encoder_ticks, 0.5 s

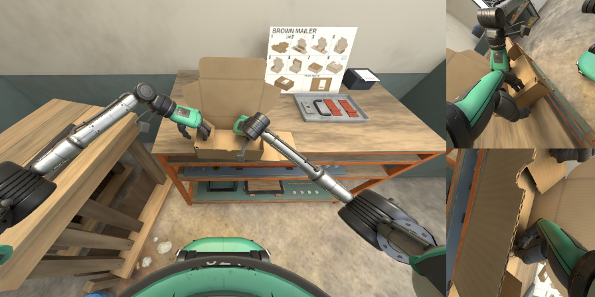R joints 38 25 -48 101 9 -74 -18, 558 -113 16, 38 -54 -75, 62 75 -23, 0, tips 14 34 124, 20 46 122, 5 50 123, -12 50 120, -28 51 109. L joints 54 42 -51 91 93 -70 -63, 505 101 65, 11 -10 -99, 7 99 -10, 46, tips 15 -17 124, 24 -78 126, 6 -78 125, -10 -40 66, -22 -39 60. Torso joints 233. Base. Head 0 46. Camera 134 1 495, 59 0 -81, 0 -100 0
2486,2334,1505,3195,2145,1211,1846,0,14,34,124,20,46,122,5,50,123,-12,50,120,-28,51,109,2667,2522,1473,3088,3103,1255,1328,46,15,-17,124,24,-78,126,6,-78,125,-10,-40,66,-22,-39,60,233,0,0,2048,2048,2572

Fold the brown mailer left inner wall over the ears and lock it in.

2480,2335,1501,3172,2152,1227,1843,0,17,54,117,21,44,121,4,50,123,-12,50,120,-28,51,109,2675,2512,1459,3075,3081,1251,1340,43,15,-21,124,23,-77,126,6,-77,125,-10,-40,66,-21,-39,59,232,0,0,2048,2050,2572
